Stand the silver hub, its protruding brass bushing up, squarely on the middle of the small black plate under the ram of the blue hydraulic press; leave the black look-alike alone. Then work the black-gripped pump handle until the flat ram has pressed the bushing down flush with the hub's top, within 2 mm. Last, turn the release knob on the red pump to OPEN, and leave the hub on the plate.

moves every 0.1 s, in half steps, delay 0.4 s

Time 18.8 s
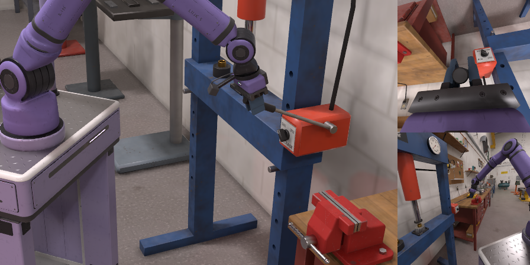C527 R538682632530594513459501591019e438576624

R512436513486500536500
R520426516484500538500
R528420517484500538500e529498555
R533422520486500534500
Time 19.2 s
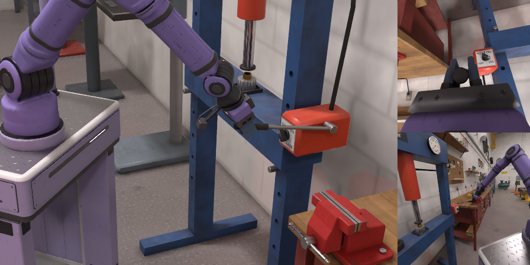C527 R535695630544587519459501591019e437581613

R541424521488500532500
R547426523488500532500
R547436523489500527500
R538456518492500521500
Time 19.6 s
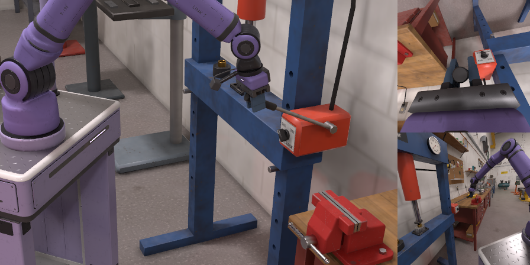C527 R540675633518598507459501591019e440575630

R504498504502500500500
R466544488510500479500
R447576478516500468500
R443590480518500466500
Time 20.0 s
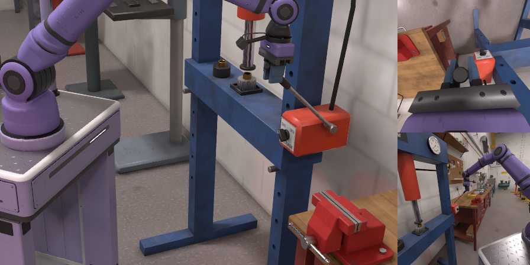C527 R550658638492600496459501591019e453583638

R445600480518500466500
R450608484516500466500
R458614487517500470500
R465616490515500470500
